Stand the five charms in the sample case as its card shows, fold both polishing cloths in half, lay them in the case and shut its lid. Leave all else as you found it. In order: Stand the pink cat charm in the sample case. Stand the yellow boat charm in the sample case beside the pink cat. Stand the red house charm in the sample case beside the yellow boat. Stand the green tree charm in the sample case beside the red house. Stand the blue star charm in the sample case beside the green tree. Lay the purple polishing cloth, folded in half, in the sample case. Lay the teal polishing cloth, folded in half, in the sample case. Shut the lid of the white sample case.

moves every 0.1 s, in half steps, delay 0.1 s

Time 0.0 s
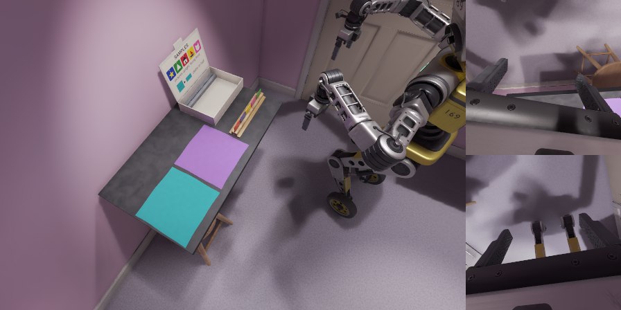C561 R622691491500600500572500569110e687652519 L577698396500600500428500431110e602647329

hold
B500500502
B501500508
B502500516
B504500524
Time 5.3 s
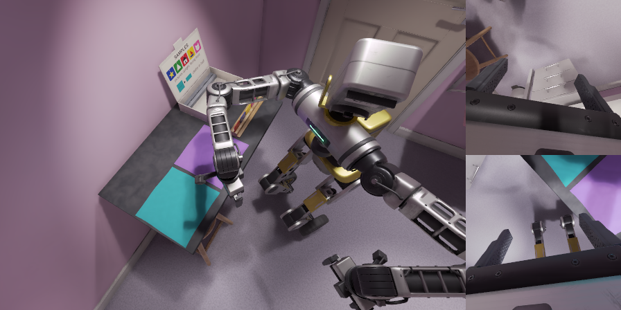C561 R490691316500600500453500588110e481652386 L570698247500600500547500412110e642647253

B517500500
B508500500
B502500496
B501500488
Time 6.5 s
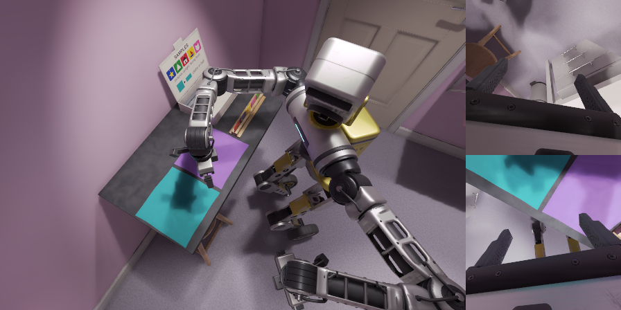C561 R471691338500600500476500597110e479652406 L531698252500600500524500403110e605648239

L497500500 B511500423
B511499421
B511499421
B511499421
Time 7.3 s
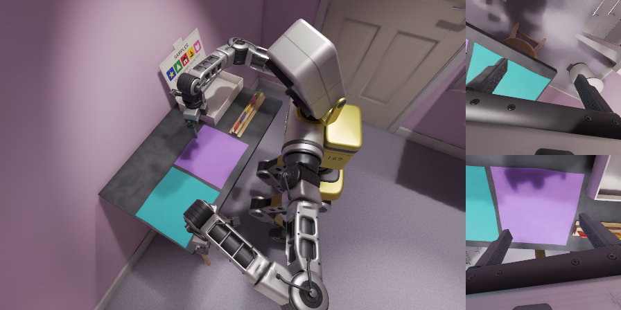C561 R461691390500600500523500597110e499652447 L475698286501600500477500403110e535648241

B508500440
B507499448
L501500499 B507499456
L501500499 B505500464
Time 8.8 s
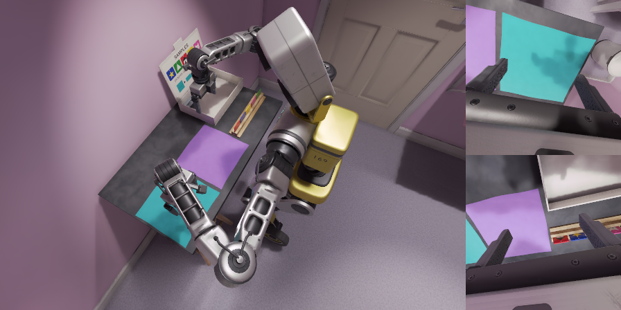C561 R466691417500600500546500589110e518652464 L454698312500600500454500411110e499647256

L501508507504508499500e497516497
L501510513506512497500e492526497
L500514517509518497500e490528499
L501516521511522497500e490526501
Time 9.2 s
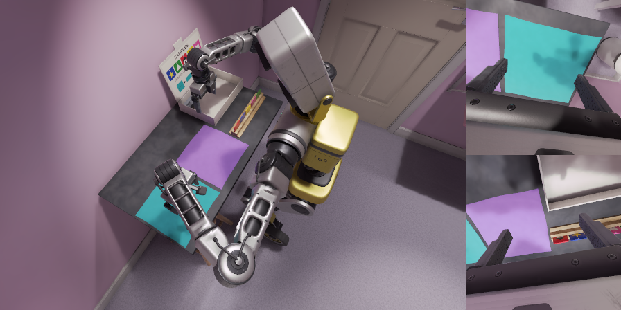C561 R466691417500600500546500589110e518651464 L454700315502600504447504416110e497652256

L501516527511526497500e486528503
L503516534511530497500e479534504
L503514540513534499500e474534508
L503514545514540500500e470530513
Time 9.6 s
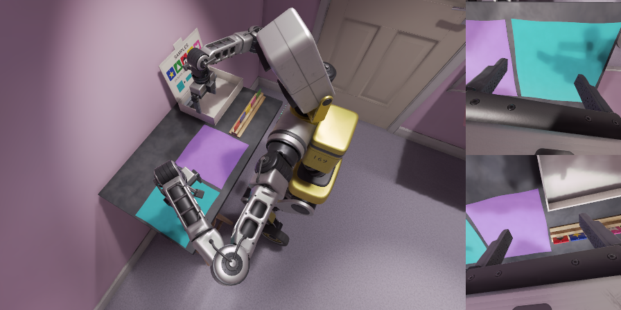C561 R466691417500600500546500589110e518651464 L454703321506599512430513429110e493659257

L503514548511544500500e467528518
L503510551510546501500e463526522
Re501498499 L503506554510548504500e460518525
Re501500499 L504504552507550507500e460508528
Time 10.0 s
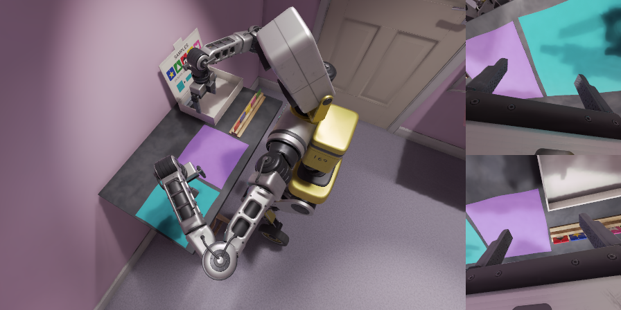C561 R466691417500600500546500589110e518651464 L455706332510598518411517458110e485664262

L503500551503550509500e457502531
Re500500500 L503498548501550510500e459492535
Re499500499 L503496542500550508500e463484534
Re500502500 L501492535499548510500e467478532
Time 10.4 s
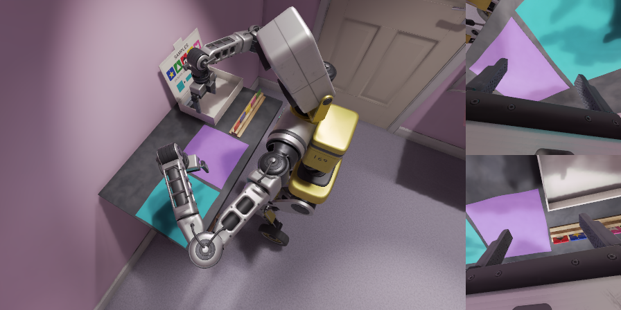C561 R466691417500600500546500589110e518651464 L455706341511598516401512490110e478664267

L500492528494544511500e472476531
L498492524493540513500e474472531
L496492518493536510500e480472525
L496492513491530508500e484468524
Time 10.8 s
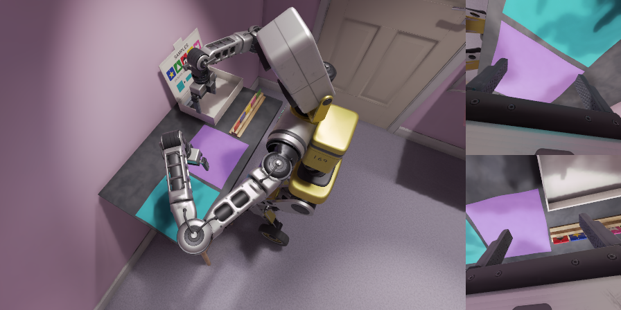C561 R466691417500600500546500589110e518651464 L455704349506599509404504527110e470657275

L494492508491526508500e489470520
L494492506493522507500e491476517
L497494503494518506500e496480510
L497496500496512504500
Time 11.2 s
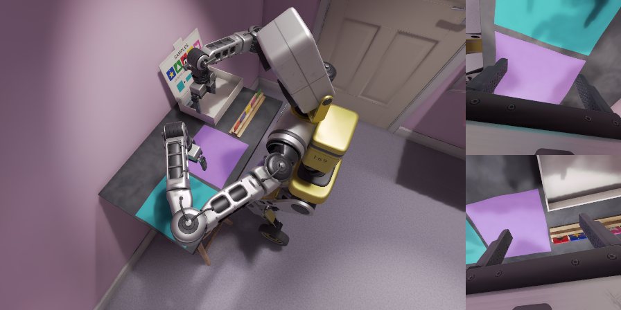C561 R466691417500600500546500589110e518651464 L454702350502600502411501545110e468651279

L499498501497506503500
L499498501499502501500
hold
hold
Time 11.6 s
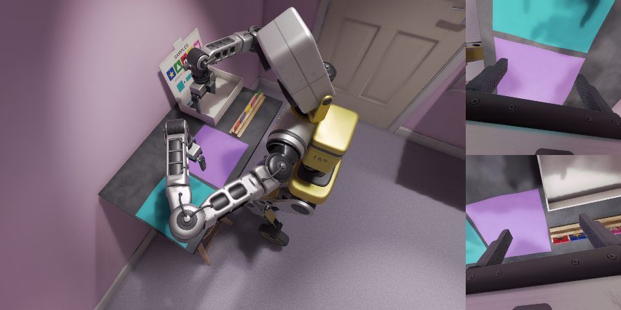C561 R466691417500600500546500589110e518651464 L454702350500600500413500549110e468650280

R507502504500506500497
R514504509500512500500e511494514
R525506514500520500493e521490524
R534508517500526500485e524500530
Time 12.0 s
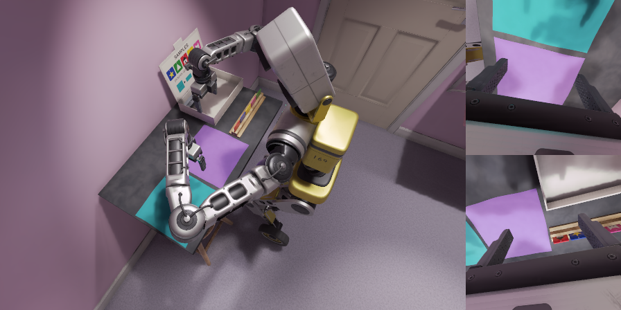C561 R468692418500600500552500586100e521650467 L454702350500600500413500549110e468650280

R538510521500532500500e527506533
R539510523500534500492
R541510521500536500500
R541510521499536499492
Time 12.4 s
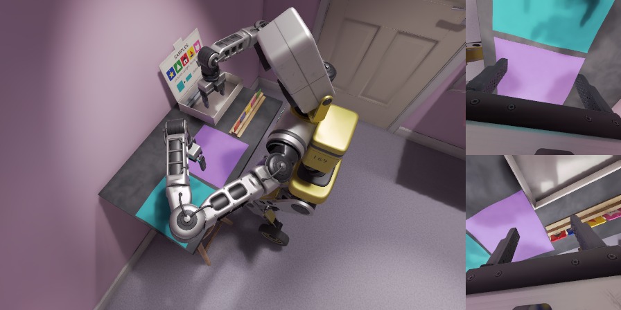C561 R476694423499600500571500571084e527652474 L454702350500600500413500549110e468650280

R541510521499536499500
R539508523500536500493
R538508521501534499500
R538510521501534499492
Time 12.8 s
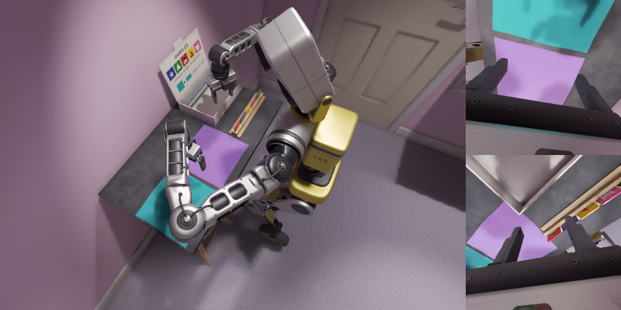C561 R485696428499600500587501549069e534653481 L454702350500600500413500549110e468650280

R538510521500536500500
R539510520500536500493
R539508520499534499500
R538508521499534499492
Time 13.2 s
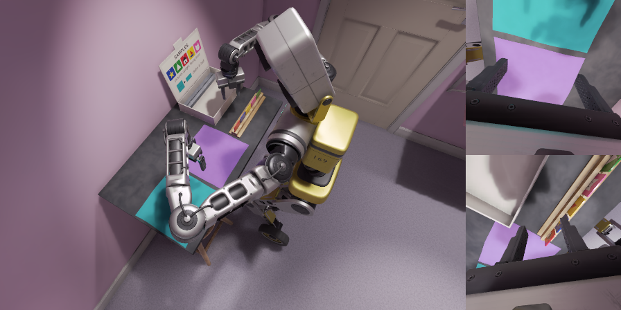C561 R493698432500600500597500524054e542654486 L454702350500600500413500549110e468650280

R538510521500536500500
R538510521500536500493
R538510521500536500500
R541510521501536499492
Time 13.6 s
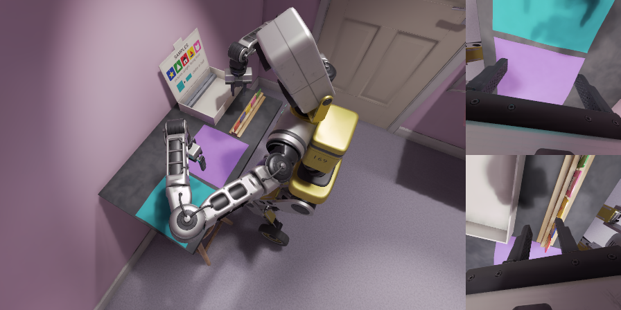C561 R501700437500600500600500500039e549655490 L454702350500600500413500549110e468650280

R541510521501534499500e548496517
R541508521500534500491
R542510523500536500500
R539518523499534499496
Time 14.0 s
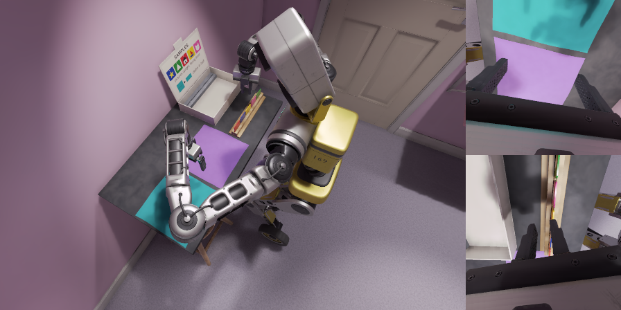C561 R511702442500600500595501470022e562655494 L454702350500600500413500549110e468651280

R532538519499528499500
R524558513500520500500
R513554507
R506538503500502500500
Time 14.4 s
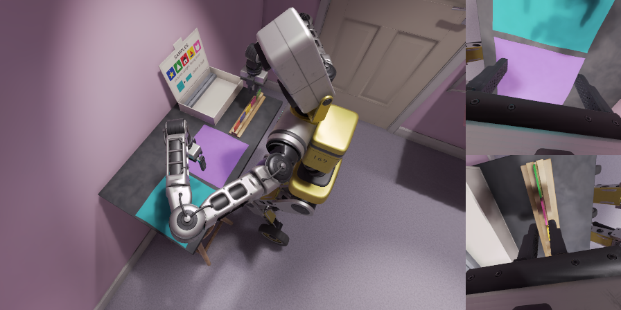C561 R517712446500600500588500453018e570660496 L454702350500600500413500549110e468651280

R501518501
R500506500
hold
hold
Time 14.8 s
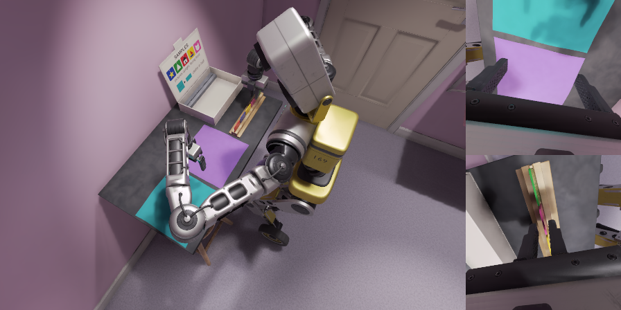C561 R518715446500600500588500452018e570661496 L454702350500600500413500549110e468651280

R494500491
R492500483
R493500487
hold
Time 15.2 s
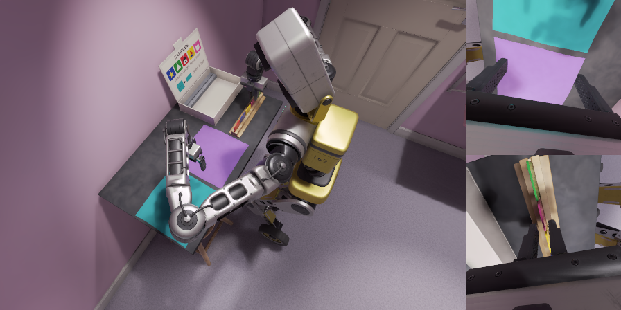C561 R516715444500600500588500453018e567661495 L453702350500600500413500549110e468651280

L500500500
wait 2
R506500509
R510500516
R507498513
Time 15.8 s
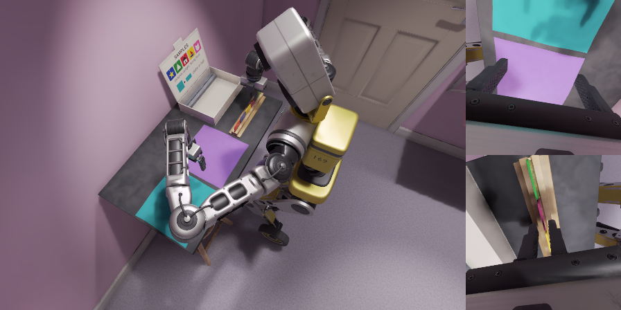C561 R517715445500600500588500453018e569662496 L453702350500600500413500549110e468651280

hold
R500500500
hold
R500502500
R499512499
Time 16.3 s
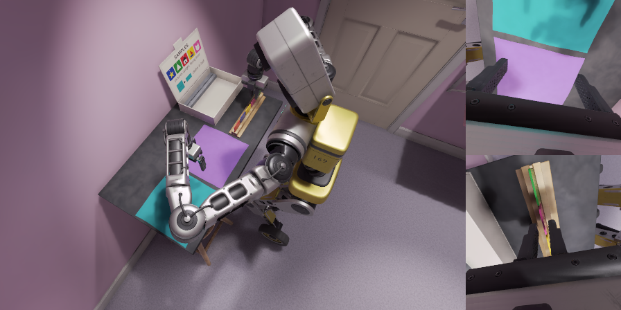C561 R518715446500600500588500453018e570662496 L453702350500600500413500549110e468651280

R499522499
R500526500
R500522500
R500512500
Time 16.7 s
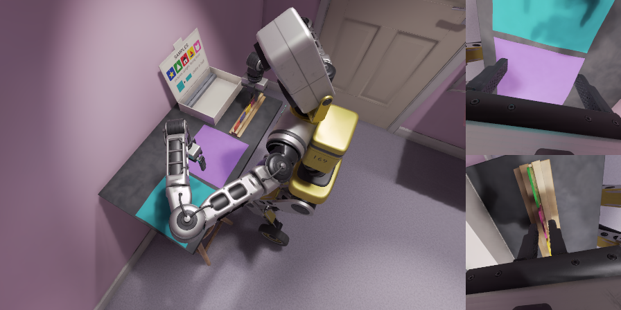C561 R518720446500600500588500453018e570664496 L453702350500600500413500549110e468651280

R500504500
hold
R500500500500500500494
hold
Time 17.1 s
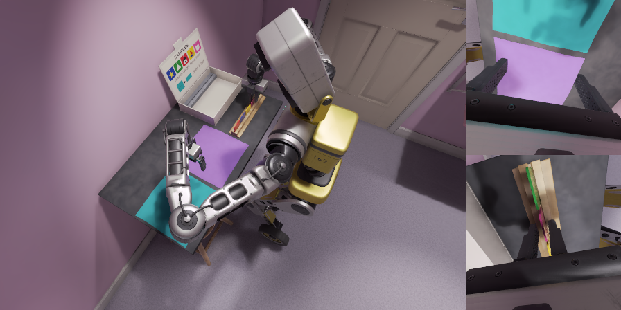C561 R518721446500600500588500453014e570664496 L453702350500600500413500549110e468651280

R500500500500500500496
hold
R500500500500500500497
hold
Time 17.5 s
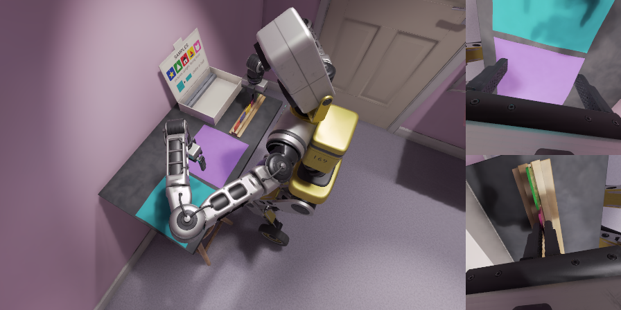C561 R518721446500600500588500453002e570664496 L453702350500600500413500549110e468651280

R500498500
R500488500
R500474500
R500466500
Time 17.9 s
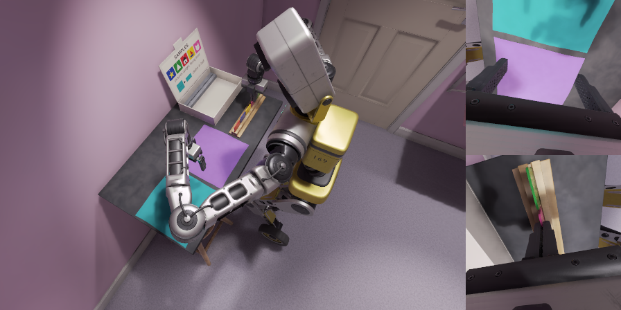C561 R518719446500600500588500453002e570663496 L453702350500600500413500549110e468651280

R500460500500502500500
R500456500500512500500e497474497
R500456500501522499500
R500464500500530500500
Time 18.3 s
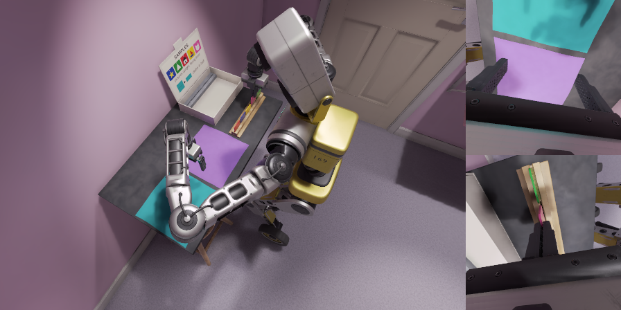C561 R518710446500600500585500447002e570658496 L453702350500600500413500549110e468650280

R500474500500540500500
R500486500500560500500
R500496500500582500500
R500500500500596500500
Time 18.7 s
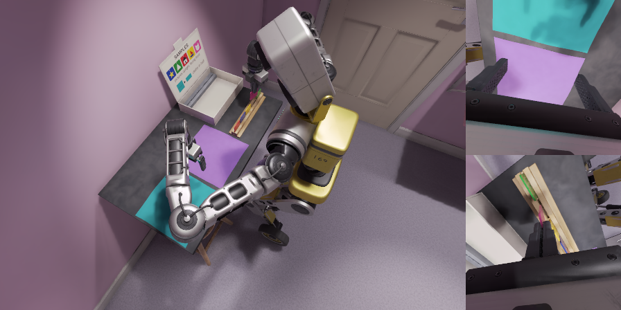C561 R518705446500600500559500419002e570657495 L454702350500600500413500549110e468650280

R500500500500604500500e503488500
R500500500500608500500
R500500500500610500500
R500502500500610500500
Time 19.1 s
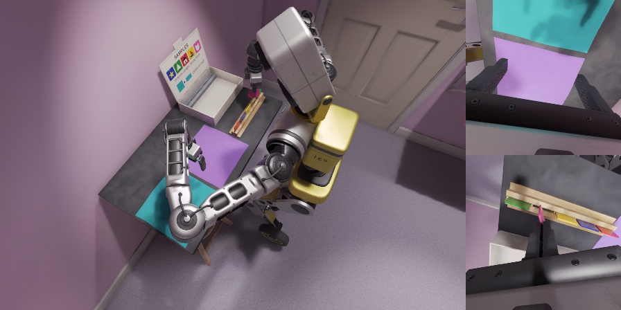C561 R518705446500600500485500401002e570655495 L453702350500600500413500549110e468650280

R500500500500608500500
R500500500500600500500
R499500501500592500500e501490499
R489498511500570500500
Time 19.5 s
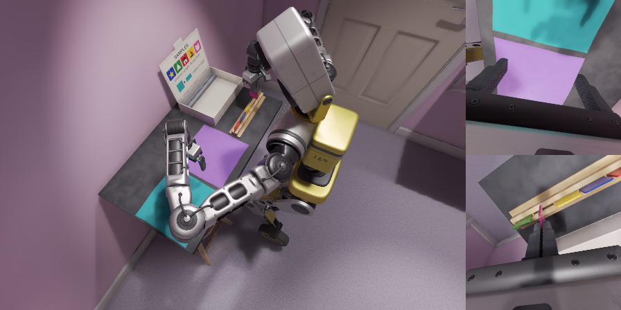C561 R518705446500600500420500440002e570654495 L453702350500600500413500549110e468650280

R474494522500550500500
R459492541500540500500
R445492555500538500500
R436494563500538500500
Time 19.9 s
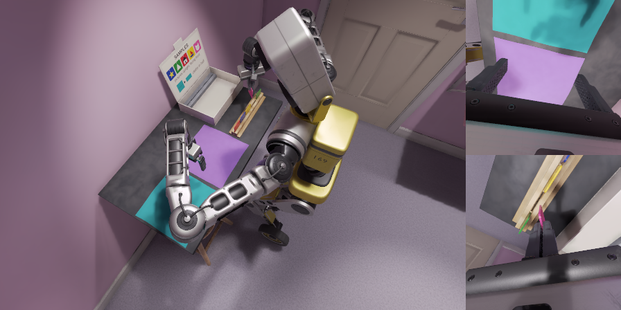C561 R511704452500600500403500476002e568654495 L453702350500600500413500549110e468650280

R430496566500538500500
R429498567500538500500
R430502566501536501500e468494493
R430508566503534506500
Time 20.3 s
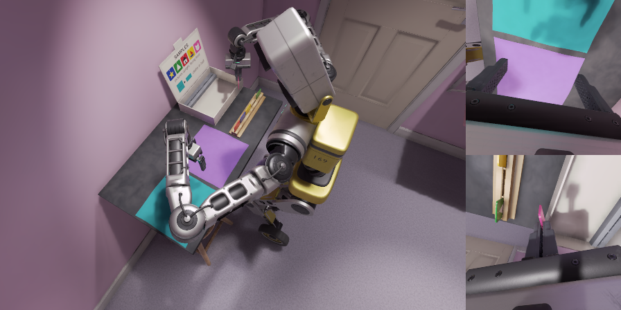C561 R497703465501600499400501501002e563654494 L453702350500600500413500549110e468650280

R430510566506534511500
R432516565507532513500
R435520562507530516500
R436522558506528517500
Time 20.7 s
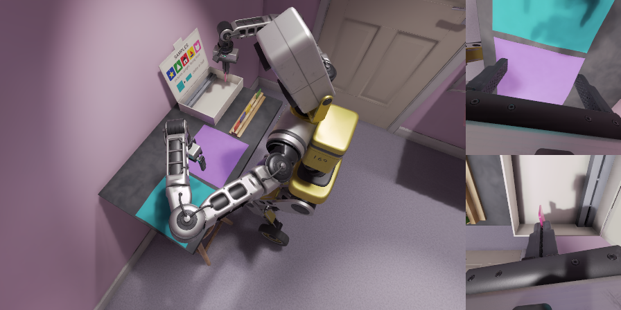C561 R481706481494600503405493529002e554655492 L454702350500600500413500549110e468650280

R440520553506526517500
R453516544507520516500
R467510530506512514500
R483504514503506509500
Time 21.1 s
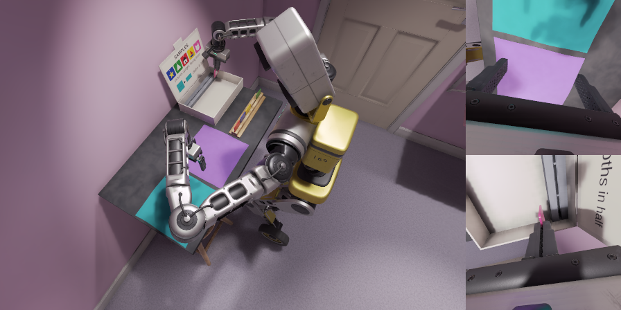C561 R469710491484598509413482545002e550657490 L453702350500600500413500549110e468650280

hold
hold
hold
R493506504499500499500
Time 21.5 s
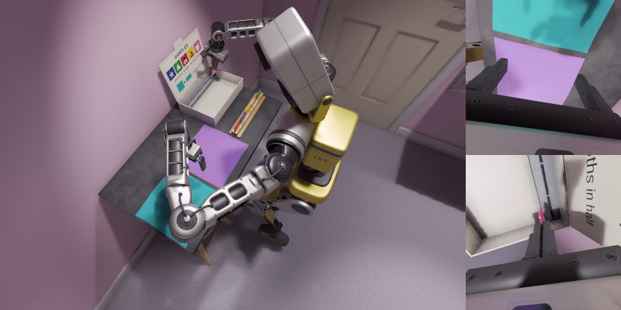C561 R468710492482598510414479546002e550657490 L453702350500600500413500549110e468650280

R484512507497500497500
R474518508497500494500
R472522511497500494500
R480522508499500496500
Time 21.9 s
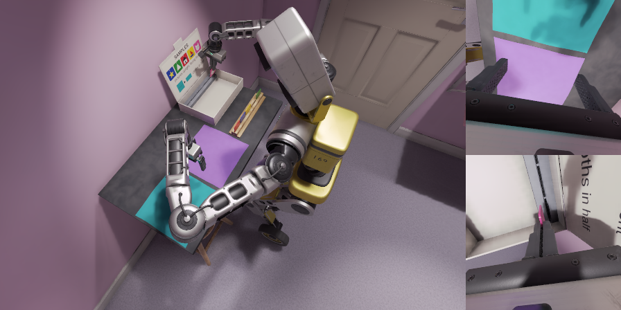C561 R464713494485598508413483547002e543659487 L454702350500600500413500549110e468650280

R490518507
R497514503
R499512501500500500500
R497508500
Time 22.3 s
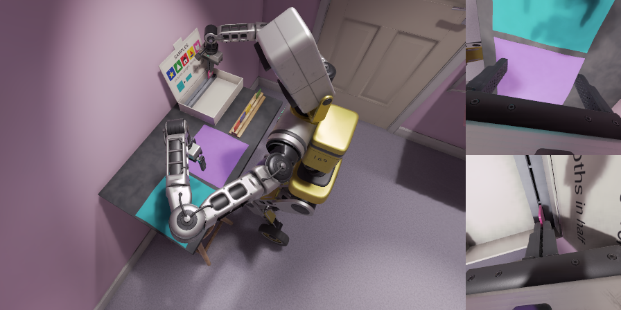C561 R462717495486599508413484547002e541661486 L453702350500600500413500549110e468650280

R499506499
R501506499
hold
R500506500
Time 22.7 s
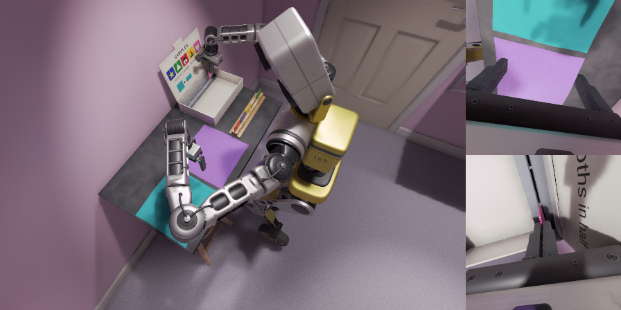C561 R462719495486599508413484547002e541661486 L453702350500600500413500549110e468650280

R500506500
hold
hold
hold
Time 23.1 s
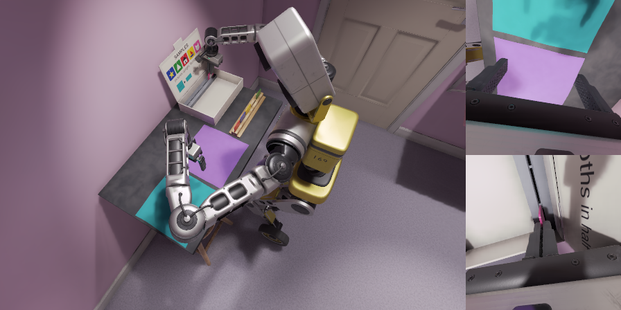C561 R462719495486599508413484547002e541662486 L453702350500600500413500549110e468650280

R500500500500500500516
hold
hold
hold
R501492499
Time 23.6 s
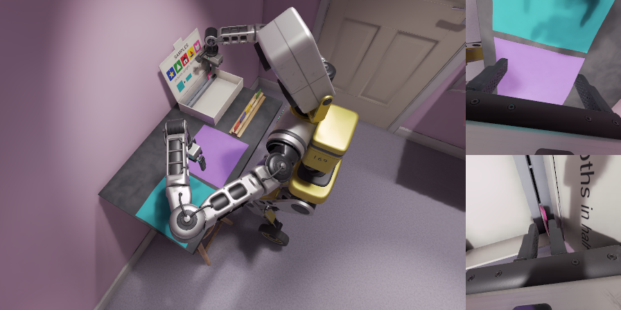C561 R462719495486599508413484547018e541662486 L453702350500600500413500549110e468650280

R507476496
R518464485499500499500
R533456468
R546464447499500496500e538474516
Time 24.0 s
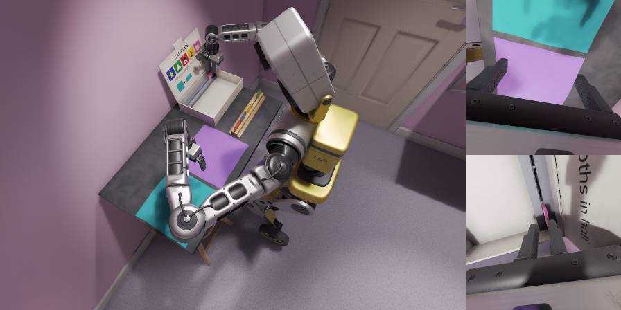C561 R465714493487599507413485547018e545658488 L453702350500600500413500549110e468650280

R558482428497500494500e538480516
R564496417496500493500
R566500416496500493500
R564498414496500493500
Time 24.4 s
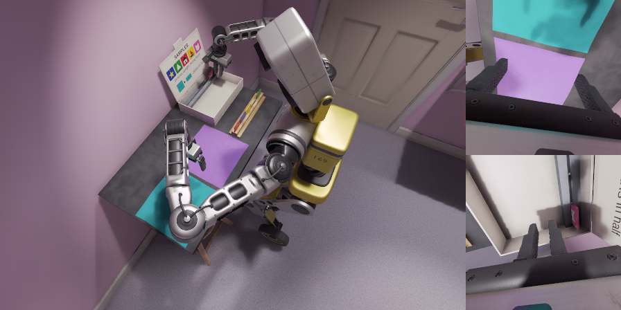C561 R477710477490599506413489547018e554656492 L453702350500600500413500549110e468650280

R564498414494500491500
R564500414494500491500
R564500414496500493500
R564502414496500493500e503492500
